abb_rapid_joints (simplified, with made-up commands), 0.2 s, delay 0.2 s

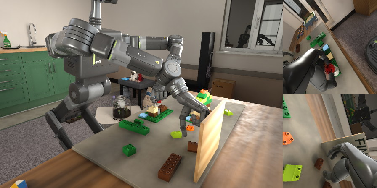R joints 108 21 -121 71 62 -48 41, 702 -162 806, 15 -38 -91, 93 37 0, 41, tips 15 18 124, 24 74 125, 6 75 125, -10 40 66, -22 39 60. L joints 100 41 -106 109 105 -42 -32, 428 59 785, 0 0 -100, 0 100 0, 15, tips 17 -25 107, 19 -67 108, 6 -45 63, -10 -42 56, -22 -42 51. Torso joints 189. Base. Camera 880 -691 1117, -57 76 -31, 80 60 1
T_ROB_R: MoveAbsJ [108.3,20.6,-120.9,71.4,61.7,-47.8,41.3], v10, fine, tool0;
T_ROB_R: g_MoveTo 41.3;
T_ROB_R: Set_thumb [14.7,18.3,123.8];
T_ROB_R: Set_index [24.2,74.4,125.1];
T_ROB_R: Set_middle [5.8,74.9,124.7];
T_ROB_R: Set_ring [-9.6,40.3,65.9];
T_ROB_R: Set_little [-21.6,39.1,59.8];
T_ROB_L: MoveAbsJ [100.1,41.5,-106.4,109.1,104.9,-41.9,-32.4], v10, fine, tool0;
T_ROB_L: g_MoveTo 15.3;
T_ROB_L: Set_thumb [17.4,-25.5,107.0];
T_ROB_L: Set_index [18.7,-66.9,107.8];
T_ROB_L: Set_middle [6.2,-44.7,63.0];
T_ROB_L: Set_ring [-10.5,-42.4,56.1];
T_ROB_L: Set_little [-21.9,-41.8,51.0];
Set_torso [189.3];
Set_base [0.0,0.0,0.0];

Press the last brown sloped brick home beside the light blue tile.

T_ROB_R: MoveAbsJ [108.2,20.6,-121.0,71.3,61.7,-47.7,41.3], v10, fine, tool0;
T_ROB_R: g_MoveTo 41.6;
T_ROB_R: Set_thumb [14.8,18.1,123.8];
T_ROB_R: Set_index [24.2,74.5,125.1];
T_ROB_R: Set_middle [5.8,75.0,124.6];
T_ROB_R: Set_little [-21.5,39.1,60.0];
T_ROB_L: MoveAbsJ [100.0,41.5,-106.4,109.2,104.8,-41.8,-32.4], v10, fine, tool0;
T_ROB_L: g_MoveTo 0.6;
T_ROB_L: Set_thumb [18.9,-41.3,100.1];
T_ROB_L: Set_index [20.4,-52.1,100.8];
T_ROB_L: Set_middle [6.2,-44.8,63.1];
T_ROB_L: Set_ring [-10.7,-42.6,55.8];
T_ROB_L: Set_little [-21.5,-41.8,50.9];
Set_base [0.0,-0.1,0.0];
